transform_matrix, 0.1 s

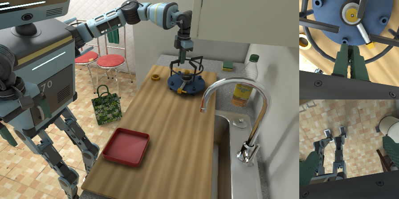R 334 -274 265, 0 0 -100, 0 -100 0, 110. L 581 420 202, -2 1 -100, 70 -72 -2, 7. Base. Camera 819 -488 669, -34 71 -62, 91 41 -2
right matrix: 1.000 0.000 0.000 0.334 0.000 -1.000 -0.001 -0.274 0.000 0.001 -1.000 0.265; gripper: 0.110
left matrix: 0.716 0.698 -0.020 0.581 0.698 -0.716 0.007 0.420 -0.010 -0.019 -1.000 0.202; gripper: 0.007
base: 0.000 0.000 0.000

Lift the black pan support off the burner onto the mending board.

right matrix: 1.000 0.000 0.000 0.334 0.000 -1.000 0.000 -0.274 0.000 0.000 -1.000 0.265
left matrix: 0.717 0.697 -0.016 0.562 0.697 -0.717 0.009 0.385 -0.005 -0.018 -1.000 0.221; gripper: 0.000
